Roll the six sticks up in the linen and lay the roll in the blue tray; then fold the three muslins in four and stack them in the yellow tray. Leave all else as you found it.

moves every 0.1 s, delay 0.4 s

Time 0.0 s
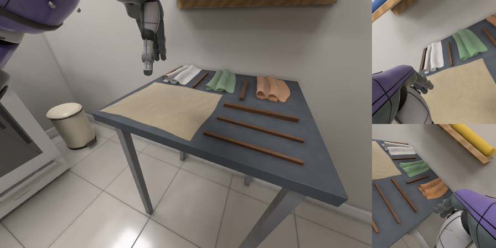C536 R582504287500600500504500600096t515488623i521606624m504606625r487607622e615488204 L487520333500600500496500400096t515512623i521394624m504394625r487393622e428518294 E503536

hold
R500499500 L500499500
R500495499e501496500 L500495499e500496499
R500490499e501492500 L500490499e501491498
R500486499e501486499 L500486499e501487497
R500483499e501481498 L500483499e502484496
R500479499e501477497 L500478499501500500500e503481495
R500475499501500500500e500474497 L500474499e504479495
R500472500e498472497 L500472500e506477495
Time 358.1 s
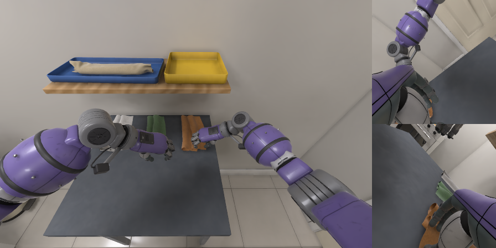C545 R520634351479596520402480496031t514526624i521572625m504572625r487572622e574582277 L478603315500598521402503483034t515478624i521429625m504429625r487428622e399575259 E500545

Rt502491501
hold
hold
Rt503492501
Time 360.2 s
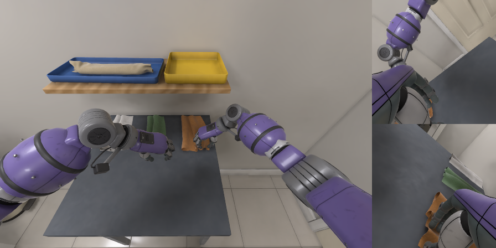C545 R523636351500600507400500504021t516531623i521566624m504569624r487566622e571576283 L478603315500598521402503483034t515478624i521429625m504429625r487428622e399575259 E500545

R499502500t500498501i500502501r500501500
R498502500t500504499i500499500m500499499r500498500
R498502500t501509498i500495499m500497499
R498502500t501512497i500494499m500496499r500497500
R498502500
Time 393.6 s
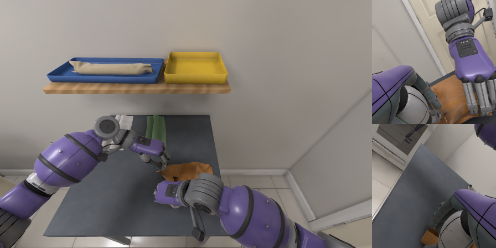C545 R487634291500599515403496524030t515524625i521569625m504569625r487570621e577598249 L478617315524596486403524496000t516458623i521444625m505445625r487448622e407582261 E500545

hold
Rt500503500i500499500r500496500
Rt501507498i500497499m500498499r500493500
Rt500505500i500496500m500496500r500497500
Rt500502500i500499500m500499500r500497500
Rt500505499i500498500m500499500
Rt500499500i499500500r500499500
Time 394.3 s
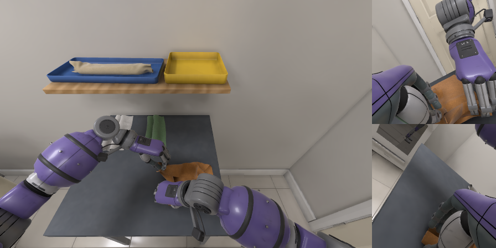C545 R487634291500599515403496524028t515526625i521568625m504569625r487568621e577598249 L478618315524596486403524496000t516458623i521444625m505445625r487448622e407582261 E500545

Rt500502500i500498500m500498500r500497500
Rt500497501i500500501m500499500r500499500
Rt500499500i500499500m500498500r500499500
Rt500503499i500497499m500499500r500498500
Rt500501500i500497499r500501500
Ri500499500r500498500
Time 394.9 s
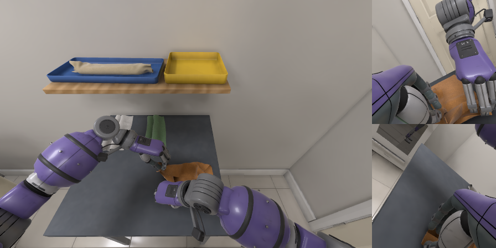C545 R487634291500599515403496524019t515531624i521565625m504566625r487562622e577598249 L478618315524596486403524496000t516458623i521444625m505445625r487448622e407582261 E500545

Rt500503500i500498500m500499500r500498500
Rt501508498i500496499m500497499r500497500
Rt501510497i500494498m500497499r500498500
Rm500497500r500498500
Rt500504499m500498500
Ri500499500
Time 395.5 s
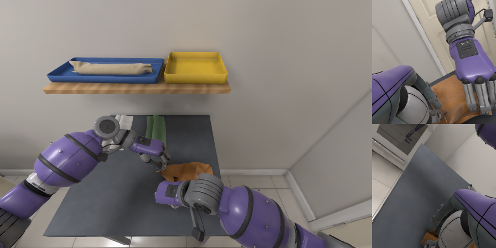C545 R487634291500599515403496524015t515533624i521561625m504564625r487560622e577598249 L478618315524596486403524496000t516458623i521444625m505445625r487448622e407582261 E500545

Rr500499500
Rt500501500i500498501m500499500
Rt500502500i500498500m500498500r500499500
Rr500498500
Rt500503499i500498499m500498499r500498500
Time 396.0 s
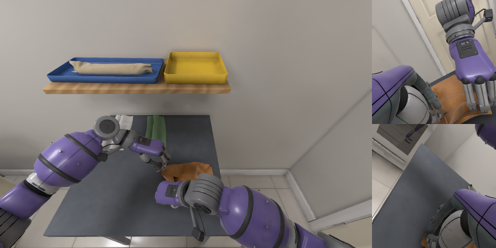C545 R487634291500599515403496524002t516542621i521556623m504560624r487558622e577598249 L478618315524596486403524496000t516458623i521444625m505445625r487448622e407582261 E500545

Ri500498500m500498500r500498500
hold
Rt500502500
Ri500497499r500499500
Rt500503500m500499500
Ri499496499r500498500
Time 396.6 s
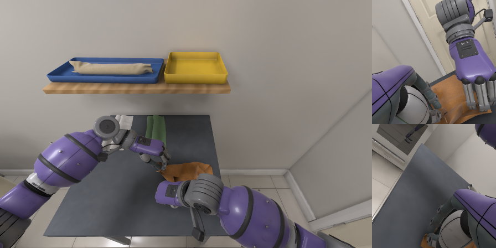C545 R487634291500599515403496524000t516543621i521555624m504558624r487555622e577598249 L478618315524596486403524496000t516458623i521444625m505445625r487448622e407582261 E500545

Rt501504499m500498500
hold
R499499500t501507497i500494498m500498499r500499500
R497497500m500498499r500499500
R495494501500499499500
R492491501500498499500
R489490501500497500500
R488492502500495501500t500494503i500501501m500501502r500498500
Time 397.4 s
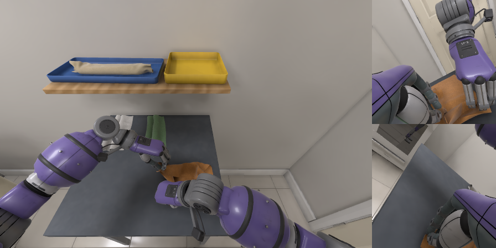C545 R486634291500599515403496524000t515545622i521554624m504554624r487552622e577598249 L478618315524596486403524496000t516458623i521444625m505445625r487448622e407582261 E500545

R486495502500494502500t500497503i500497501m500498502r500495500
R485497502501494503500m500497501r500499500
R485499502501493504500t500501499i500498499m500499499r500501500
R485501502500493504500t501509497i499494498m500497499
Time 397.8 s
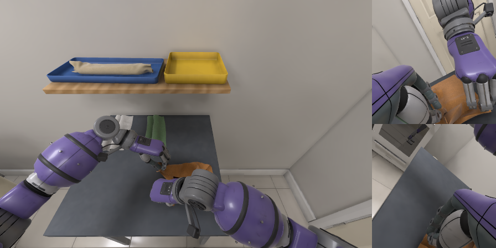C545 R483631292500599516402497521000t515545622i521554625m504554624r487551622e574598252 L478618315524596486403524496000t516458623i521444625m505445625r487448622e407582261 E500545

R486504503500494503500t502514495i499492497m500496499
R488506502500495502500t502514495i499491497m500496499r500501500
R488507502500495502500
R488507502501495503500
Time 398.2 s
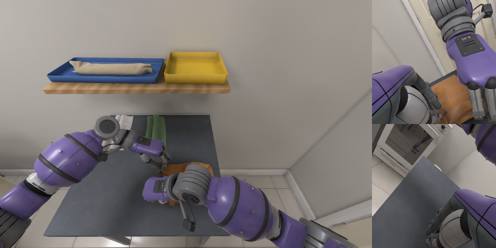C545 R476630293494598516401492511000t515542624i521553625m504552625r487550622e571598256 L478617315524596486403524496000t516458623i521444625m505445625r487448622e407582261 E500545

R490507502501495503500
R492505501500496502500
R494503501
hold
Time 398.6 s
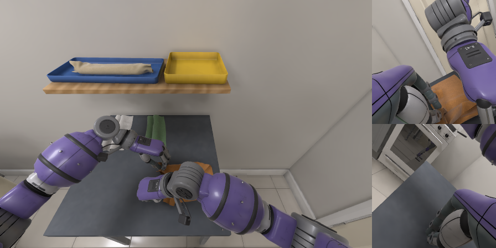C545 R471632294490598516401489503000t514544623i521552626m504550625r487551622e567597258 L478617315524596486403524496000t516458623i521444625m505445625r487448622e407582261 E500545

hold
hold
hold
hold
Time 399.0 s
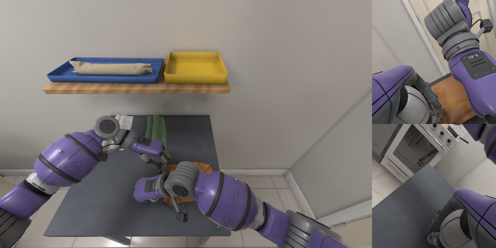C545 R468634294487598515401487499000t514544623i521552626m504550625r487551622e565597260 L478617315524596486403524496000t516458623i521444625m505445625r487448622e407582261 E500545

hold
R503495499500502499500
R506489499500504497500t502508497i500494497m501499499r500501500
R513486498500507496500t501497500i500504500m500506500r500506500
R519487497499509495500t501496501i500502500m500504501r500504500
R525491496499509496500t500490501i500507500m500508500r500508500
R528495496500508497500t500494501i500502500m500503500r500502500
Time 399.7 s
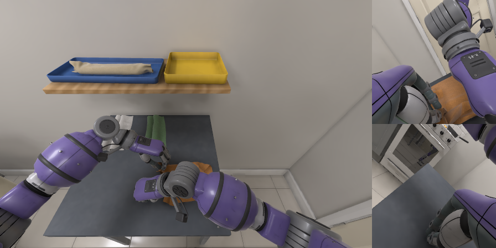C545 R468633294487598515401487500000t514544623i521552626m504550625r487551622e565597260 L478618315524596486403524496000t516458623i521444625m505445625r487448622e407582261 E500545

R530497496500508498500t500491500i500507500m500507500r500507500
R530498496499508498500t500497500i500502500m500502500r500502500
R524498497499507498500t500493500i500507500m500507500r500507500
R517499497500505498500t500490500i500510500m500510500r500509500
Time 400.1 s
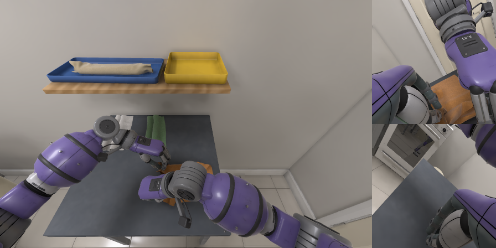C545 R476628293495599516401493511001t515540624i521556626m504556625r487557622e569597257 L478617315524596486403524496000t516458623i521444625m505445625r487448622e407582261 E500545

R509500499t500485500i500515500m500514500r501510500
Rm500511500r500510500
R500500500r500507500
hold
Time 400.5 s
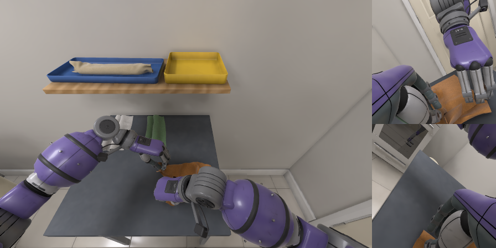C545 R488627291499599515403496522015t515532624i521562626m504562625r487562622e578596252 L478617315524596486403524496000t516458623i521444625m505445625r487448622e407582261 E500545

Rr500502500
hold
hold
hold
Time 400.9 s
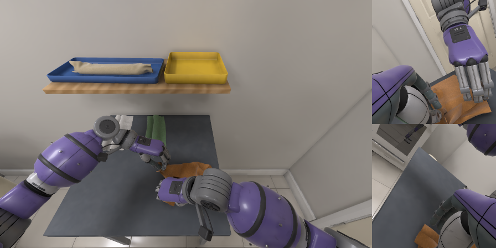C545 R490627291500599516403496524043t515518624i521576626m504576625r487575622e580596251 L478618315524596486403524496000t516458623i521444625m505445625r487448622e407582261 E500545

R500500501499499501500t500502500i500499500r500499500
R501501502498498502500t501506500i500496500m500499500r500496500
R502502503498496502500t500502500i500497500m500498500r500498500
R503503503497495503500t500502500m500499500r500495500
R503503503497494504500t500508499i500495499m500497500
R503503504497494504500t500504500i500494500m500496500r500495500
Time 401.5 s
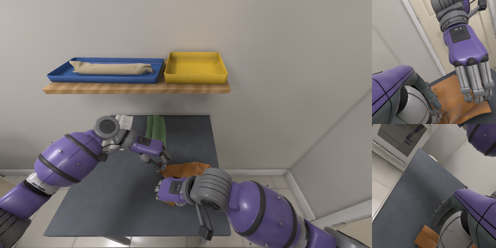C545 R490627291500599515403496523044t515517624i521576626m504576625r487577622e580596251 L478617315524596486403524496000t516458623i521444625m505445625r487448622e407582261 E500545

R502502504497494503500t500503500m500495500r500496500
R502502504496494503500t500502500i500496500m500495500r500495500
R503502504497494503500t500503500i500496500m500495500
R503502504497494503500t500503500i500495500m500495500r500495500
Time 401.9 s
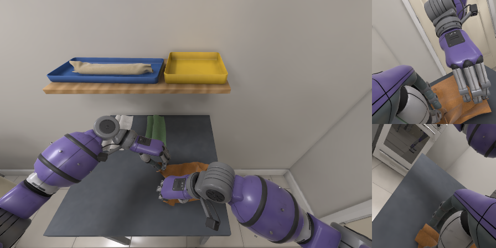C545 R491628292494599511402492516033t515524624i521571625m504574625r487571622e583594253 L478617315524596486403524496000t516458623i521444625m505445625r487448622e407582261 E500545

R503503504497495503500t500503500i500496500m500495500
R502503504497495504500t500504500i500496500m500495500r500496500
R502504503497495503500m500496500r500498500
R501505503498497502500i500499500m500499500
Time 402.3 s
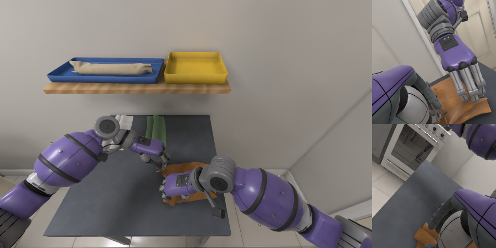C545 R491629293489599506401489509025t515527624i521566625m504568625r488566622e585591255 L478618315524596486403524496000t516458623i521444625m505445625r487448622e407582261 E500545

R500506501499499501500t500505499i500496499m500499500
R500507500t500501500i500500499
R501508499t500503499i500498499
R500508500t500508498i500496499m500497499
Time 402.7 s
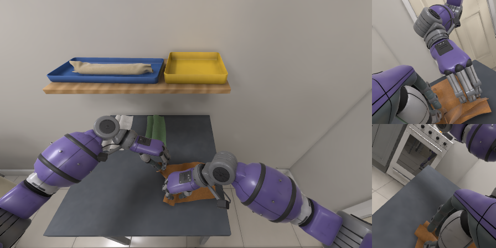C545 R492631295484599500401484501015t515531624i521561626m504562625r488561622e586590257 L478618315524596486403524496000t516458623i521444625m505445625r487448622e407582261 E500545

R500506500t501512496i500494498m500496498
R500504500t501509497i500494499m500497499r500494500
Rt499493503i500506502m500502501r500500499
R500501500r500501500
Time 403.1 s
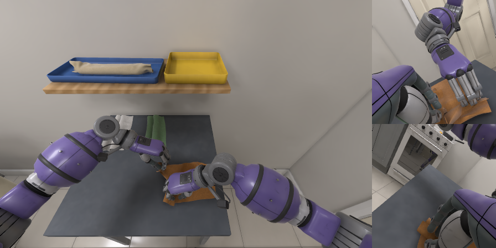C545 R493634295484599500401484501010t516534623i521559624m504561625r488561622e585590257 L478617315524596486403524496000t516458623i521444625m505445625r487448622e407582261 E500545

Rr500503500
Rt500496500
Rt500496500
hold
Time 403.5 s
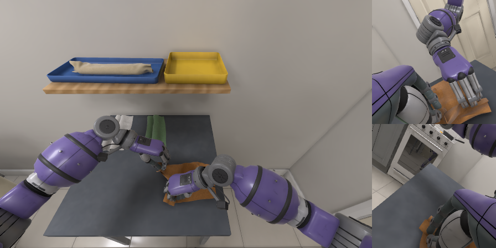C545 R493635295484599500401484501005t515538623i521557625m504559625r488559621e585591256 L478617315524596486403524496000t516458623i521444625m505445625r487448622e407582261 E500545

Rt500496501
hold
Rt500496501
hold
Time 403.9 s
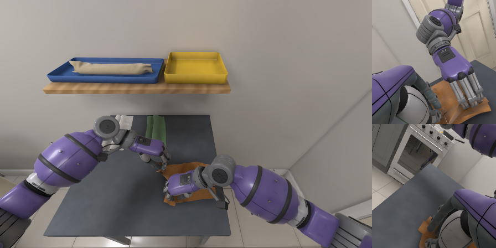C545 R492635295484599500401484501011t515534624i521561626m504560625r487561622e585591256 L478618315524596486403524496000t516458623i521444625m505445625r487448622e407582261 E500545

hold
Rt500497501
hold
hold
hold
hold
Rt500496501
hold
hold
hold
hold
Rt500497501
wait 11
R500502500500499499500
R499502500500500497500t500495501i500501500m500502500r500502500
R498502500500500496500
R498502500500500496500t500494501i500502500m500502500r500502500
R498502500500500496500t500493500i500503500m500503500r500503500
R498502500t500493500i500502500m500502500r500502500
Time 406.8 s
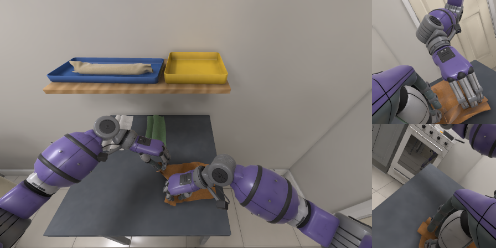C545 R492635295484599500401484500013t515533625i521561626m504560625r487561622e585591257 L478617315524596486403524496000t516458623i521444625m505445625r487448622e407582261 E500545

R497502500499500498500t500491500i500504500m500504500r500504500
R497502500499501498500t500492500m500502500r500502500
R497502500500501498500t500490500i500504500m500504500r500504500
R498502500i500503500r500503500
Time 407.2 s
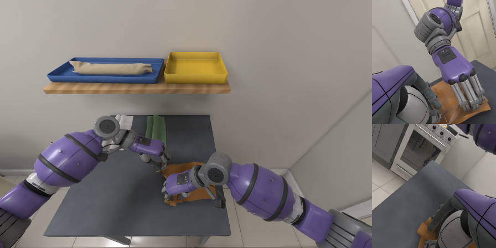C545 R492635295490599500401490500018t515531625i521563626m504563625r487564622e583591258 L478618315524596486403524496000t516458623i521444625m505445625r487448622e407582261 E500545

R497502499500500499500t500491500i500504500m500505500r500505500
R497502500500500498500i500504500m500504500r500504500
R497502500500501498500t500493500i500506500m500505500r500504500
R497501500500501498500t500493501i500506500m500505501r500504500
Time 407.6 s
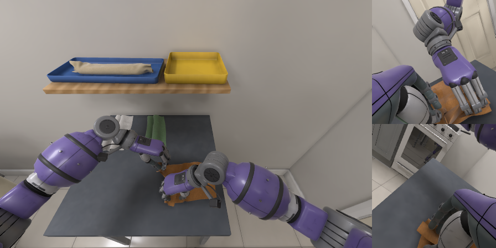C545 R491635295492600500400492501027t515524624i521567625m504566625r487567622e581591260 L478617315524596486403524496000t516458623i521444625m505445625r487448622e407582261 E500545

R497501499t500494501m500505501r500504500
R497501500500500499500t500494500i500503500m500504500r500504500
R497502500i500503500m500503500r500504500
R497502500500500499500t500496500i500504500m500503500r500504500
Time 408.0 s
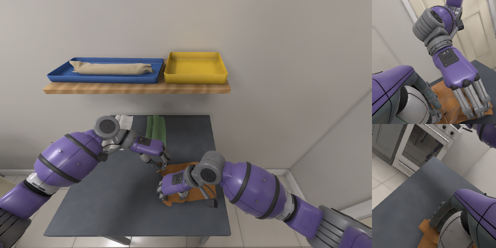C545 R489635295495600500400495502041t515517624i521572625m504572625r487573622e579592260 L478617315524596486403524496000t516458623i521444625m505445625r487448622e407582261 E500545

R497501500t500496500i500504500m500504500r500504500
R497501500500501499500i500504500m500504500r500504500
R497501500t501497500i500504500m500504500r500504500
R497501500500500499500t501497500i500504500m500504500r500504500
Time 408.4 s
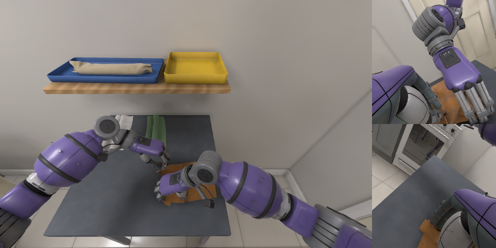C545 R488635295497600500400497502051t515511624i521577625m504577626r487577622e578592261 L478617315524596486403524496000t516458623i521444625m505445625r487448622e407582261 E500545

R497501500t501496500i500504500m500504500r500504500
R497501500i500503500m500504500r500503500
R497501500t500496500i500503500m500505500r500504500
R497501500i500503500m500506500
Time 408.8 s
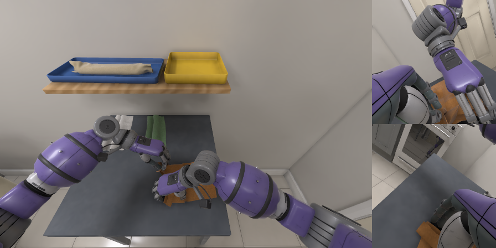C545 R487635295499600500400499503061t515507624i521582625m504582626r487583622e576592262 L478617315524596486403524496000t516458623i521444625m505445625r487448622e407582261 E500545

R497501500t500496500i500504500m500507500r500504500
R497501500i500504500m500506500r500504500
R497500500t501496500i500504500m500507500r500504500
R497500500500501499500t501496500i500504500m500507500r500504500
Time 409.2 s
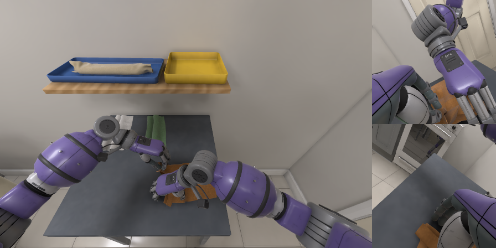C545 R486636295499600500400499502070t515502624i521587625m504587625r487588622e575592262 L478617315524596486403524496000t516458623i521444625m505445625r487448622e407582261 E500545

R497500501t501496500i500504500m500506500r500504500
R497501500t500498500i500505500m500506499r500505500
R497501500t499500500
R497500500t499500500i500503500m500504499r500503500
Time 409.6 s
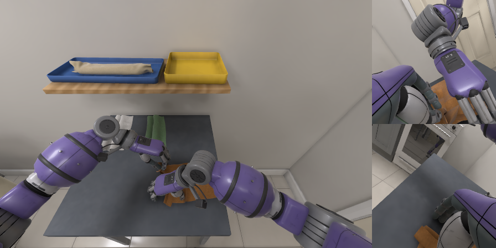C545 R484636295499600500400499503080t515498624i521592626m504594625r487593622e574593263 L478617315524596486403524496000t516458623i521444625m505445625r487448622e407582261 E500545

R497500500m500501501
Rm500498501
Rm500496501
hold
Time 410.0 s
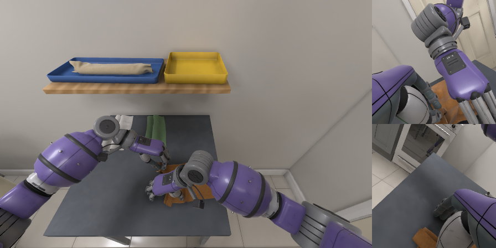C545 R483636295500600500400500503091t516494624i521598626m504602625r487598622e573593263 L478617315524596486403524496000t516458623i521444625m505445625r487448622e407582261 E500545

Rm500497500
Rm500497500
hold
hold
hold
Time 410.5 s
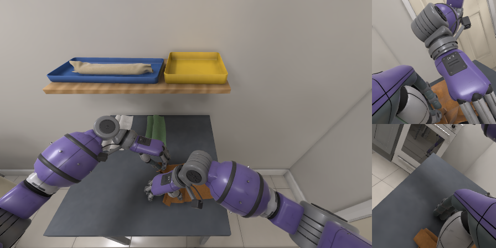C545 R482636295500600500400500503091t515494624i521599626m504600625r487599622e572593263 L478617315524596486403524496000t516458623i521444625m505445625r487448622e407582261 E500545

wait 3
R501500501500500502500t500501501i500499500m500498501r500499500
R502499501500500503500t500503501i500498500m500496501r500498500
R503498500500499505500t500505501m500499500r500494500
R504498499500499507500t500511501i499496501m500499500
R504498499500500508500t500503500i500497500m500498500r500498500
R504498500500500508500t500499500i500499500m500499500r500498500
R504499500500500507500t500505501i500497500m500497500r500497500
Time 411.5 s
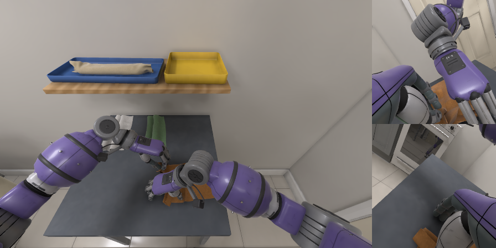C545 R483635295498600500400498504089t515494624i521598626m504598626r487599622e573593263 L478617315524596486403524496000t516458623i521444625m505445625r487448622e407582261 E500545

R504499500500500506500t500501499i500498499m500496499r500496500
R504500500500499505500t500500499i500497500m500496500
R504501500500499504500t500501499i500497500m500495500r500496500
R504502500500500504500t500503500i500495500m500495500
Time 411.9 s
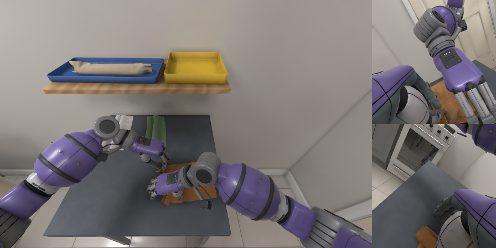C545 R484634295489599500401489503079t515500625i521594626m504595626r487594622e577593260 L478617315524596486403524496000t516458623i521444625m505445625r487448622e407582261 E500545

R504502499500500503500t500504500i500497500m500495500r500495500
R504502499500499503500t500504500i500496500m500495500
R504502500500499503500t500504500i500496500m500495500r500495500
R504503500499500504500t500504500m500495500
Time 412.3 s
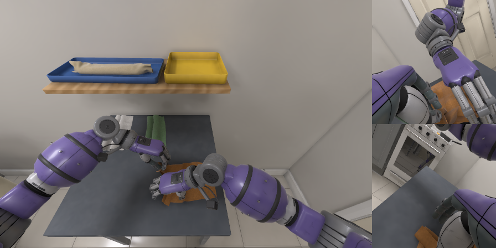C545 R485633295481598500402481502074t515502625i521591626m504590625r487589622e580593258 L478618315524596486403524496000t516458623i521444625m505445625r487448622e407582261 E500545

R504503500500500504500t500504500i500496500m500495500r500495500
R504503499500500503500t500504500i500496500m500496500r500496500
R503503499500499503500t500504500i500495500m500495500r500495500
R503503499500499503500t500504500i500495500r500496500
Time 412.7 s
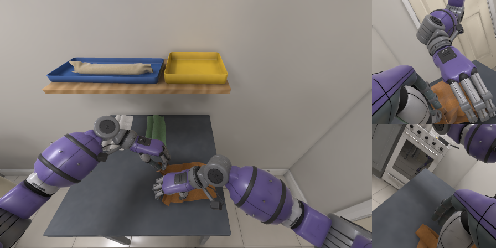C545 R487633295478597500403478501064t515507625i521587626m504585625r487585622e582592256 L478618315524596486403524496000t516458623i521444625m505445625r487448622e407582261 E500545

R504503500500500504500t500504500i500495500m500495500r500495500
R504503500500500504500t500504500i500495500
R504503500499499503500t500504500i500494500m500495500r500495500
R503503500499499502500t500503501i500494500
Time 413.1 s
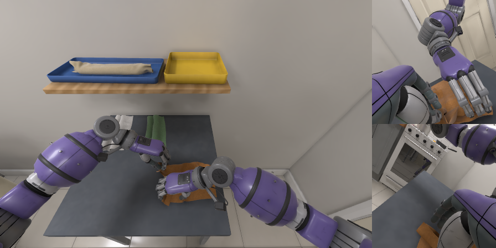C545 R488633295474597500404474501053t515512624i521581626m504579625r487579622e584592255 L478618315524596486403524496000t516458623i521444625m505445625r487448622e407582261 E500545

R503502500500499502500t500503501i500494500m500495500r500495500
R503503499500499501500t500503500i500495500
R503503499500498499500t500504500i500496500m500496500r500496500
R501503499500498497500t500504500
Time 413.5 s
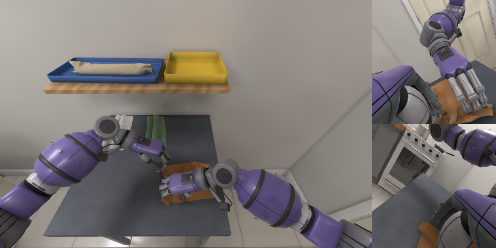C545 R490633295470595500405469501041t515518624i521575626m504573625r487574622e586592253 L478617315524596486403524496000t516458623i521444625m505445625r487448622e407582261 E500545

R500503500500499495500i500498500m500498500
R499503500500499492500t501502499i500496499m500498499r500494500
R498502500500500490500t501504499i500494499m500497499r500493500
R497502500500500491500t500502499i500497499m500499499r500496500
